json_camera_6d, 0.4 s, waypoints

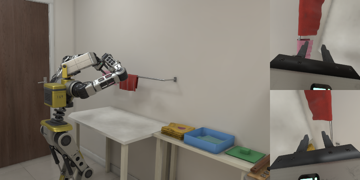R -124 -146 2102, 54 58 61, 50 -80 32, 45. L -267 -177 2255, 54 58 61, -51 80 -31, 44. Base. Camera 649, 4 -99 -16
{"right": {"position": [-0.124, -0.146, 2.102], "rotation": [-0.677, -0.137, 0.723, 0.502, -0.805, 0.317], "gripper": 0.045}, "left": {"position": [-0.267, -0.177, 2.255], "rotation": [0.673, 0.144, -0.726, -0.506, 0.804, -0.311], "gripper": 0.044}, "base": [0.000, 0.000, 0.000]}

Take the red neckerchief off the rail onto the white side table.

{"right": {"position": [-0.124, -0.147, 2.102], "rotation": [-0.677, -0.137, 0.723, 0.502, -0.805, 0.317], "gripper": 0.045}, "left": {"position": [-0.267, -0.177, 2.254], "rotation": [0.675, 0.142, -0.724, -0.503, 0.806, -0.312], "gripper": 0.044}, "base": [0.045, 0.000, 0.000]}
